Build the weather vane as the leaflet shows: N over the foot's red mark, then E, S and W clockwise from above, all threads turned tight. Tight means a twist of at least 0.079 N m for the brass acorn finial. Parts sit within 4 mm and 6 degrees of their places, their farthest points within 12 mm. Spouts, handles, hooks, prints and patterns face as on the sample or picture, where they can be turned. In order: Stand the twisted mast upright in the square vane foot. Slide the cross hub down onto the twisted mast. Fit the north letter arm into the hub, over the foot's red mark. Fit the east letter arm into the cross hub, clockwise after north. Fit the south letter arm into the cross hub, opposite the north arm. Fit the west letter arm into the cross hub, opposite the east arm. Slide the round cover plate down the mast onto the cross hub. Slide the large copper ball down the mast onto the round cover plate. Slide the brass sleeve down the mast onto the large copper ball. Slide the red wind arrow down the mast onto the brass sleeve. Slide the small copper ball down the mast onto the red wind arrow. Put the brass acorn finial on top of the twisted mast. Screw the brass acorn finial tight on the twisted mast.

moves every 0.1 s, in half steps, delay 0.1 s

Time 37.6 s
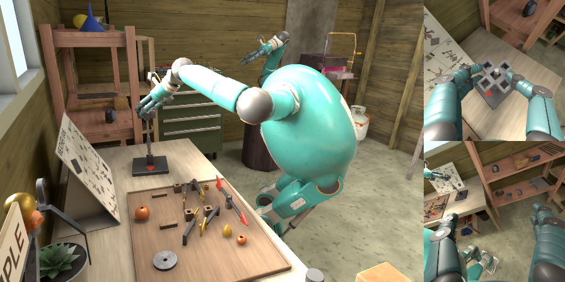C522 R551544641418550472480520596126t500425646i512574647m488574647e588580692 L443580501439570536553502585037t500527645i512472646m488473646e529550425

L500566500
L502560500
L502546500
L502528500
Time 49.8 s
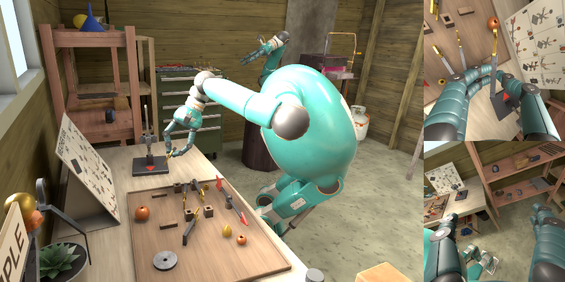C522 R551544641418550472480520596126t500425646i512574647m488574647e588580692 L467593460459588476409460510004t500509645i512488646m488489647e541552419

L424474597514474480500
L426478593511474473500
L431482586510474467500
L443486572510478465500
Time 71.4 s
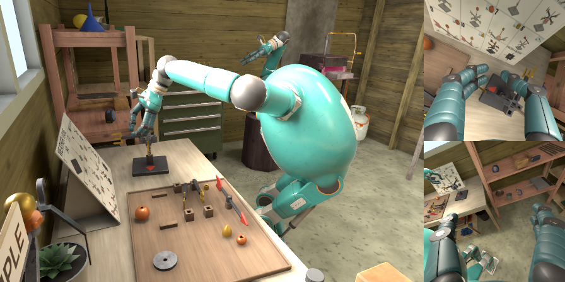C522 R551544641418550472480520596126t500425646i512574647m488574647e587580692 L442585468449585489433469568021t500520646i512482647m488482647e531547424

L572532442526452499500
L577536451525452493500
L581536463523452487500
L583540469522452482500
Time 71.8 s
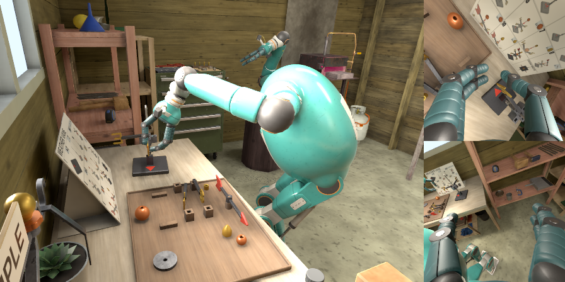C522 R551544641418550472480520596126t500425646i512574647m488574647e588580692 L458592456454588489415459532021t500520646i512482647m488482647e545556418

L582542477520452478500
L581542485515454472500
L580542493511458469500
L576544498508460467500e512492499
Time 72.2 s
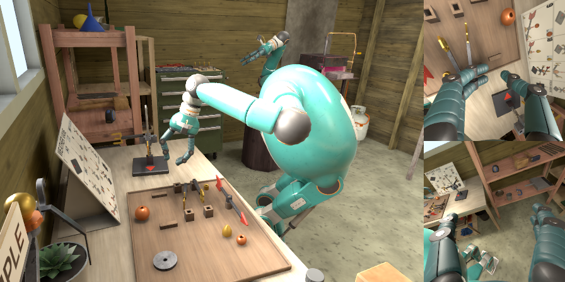C522 R551544641418550472480520596126t500425646i512574647m488574647e588580692 L477601451474596488404473495021t500520646i512482647m488482647e552560416

L563540501507466467500
L546536501503474470500
L528534501500484478500
L514528500501492488500
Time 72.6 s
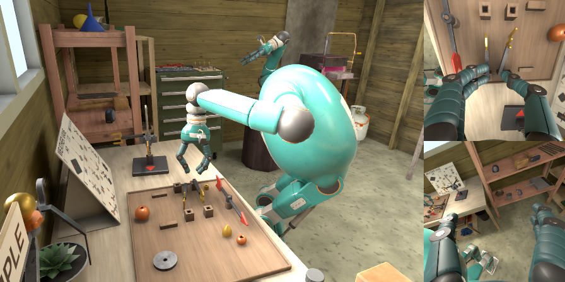C522 R551544641418550472480520596126t500425646i512574647m488574647e588580692 L490610451500599488404496472021t500520646i512482647m488482647e552557416

L506516501501496494500
hold
hold
L498500500
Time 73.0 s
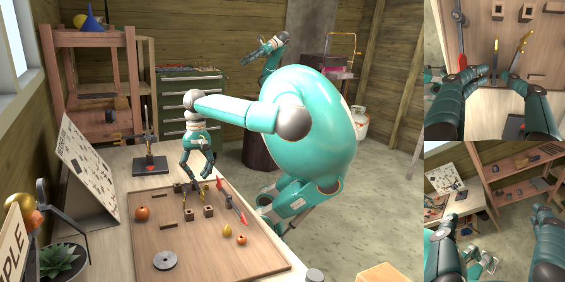C522 R551544641418550472480520596126t500425646i512574647m488574647e588580692 L491613451504599488405500469021t500520646i512482647m488482647e551557416

hold
L500506500
L500516500
L498526500
L498532500500502500500
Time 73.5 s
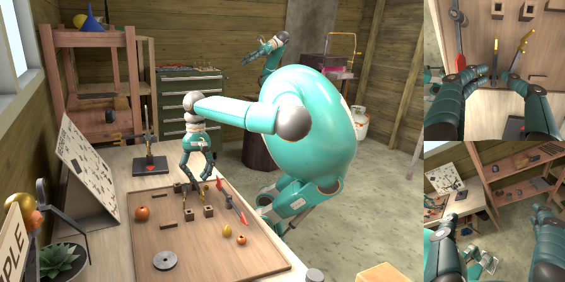C522 R551544641418550472480520596126t500425646i512574647m488574647e588580692 L491616452504599488405500469021t500520646i512482647m488482647e551557416

L500534498
L500532500
L500522500
L500514500
